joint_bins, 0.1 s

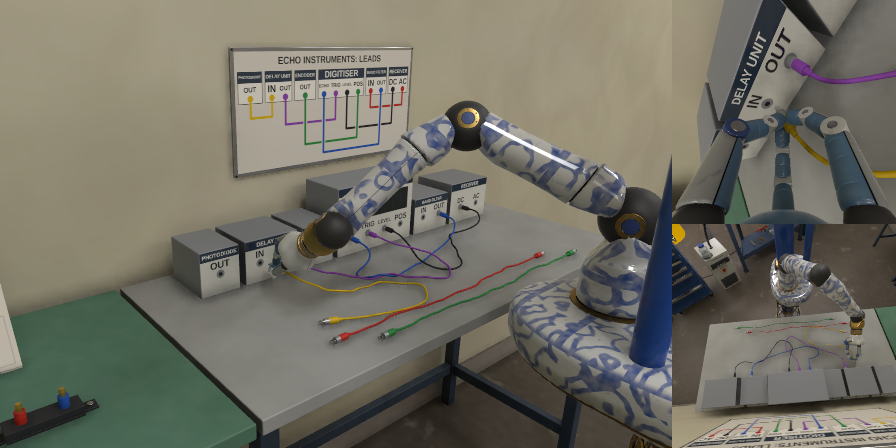R joints -21 61 33 84 67 -54 119, 665 352 923, 82 -4 -57, -57 0 -82, 5, tips 0 -6 144, 11 4 145, -12 5 145. Torso joints 566. Base. Camera -330 1025 1435, 72 -61 -33, -64 -77 2

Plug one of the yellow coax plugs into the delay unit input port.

127 130 128 126 127 129 127 0 128 128 128 128 129 129 128 128 128 128 128 128 128
